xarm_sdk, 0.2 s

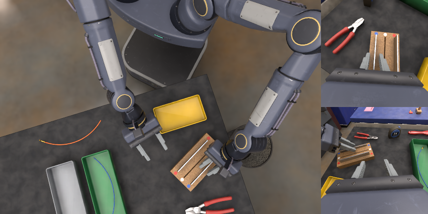R 573 260 119, 41 70 -59, 86 -51 0, 55. L 547 446 46, 58 -18 -79, -28 -96 1, 26. Camera 530 265 938, -11 -7 -99, -47 88 -1
right.set_servo_cartesian([573.0, 260.4, 118.7, 180.0, -53.9, 59.4])
right.set_gripper_position(427)
left.set_servo_cartesian([546.9, 445.8, 46.1, 179.6, -37.6, -16.0])
left.set_gripper_position(201)

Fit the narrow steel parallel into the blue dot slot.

right.set_servo_cartesian([573.0, 260.5, 118.6, 180.1, -53.8, 59.4])
left.set_servo_cartesian([546.2, 445.8, 48.8, 179.6, -37.6, -16.0])
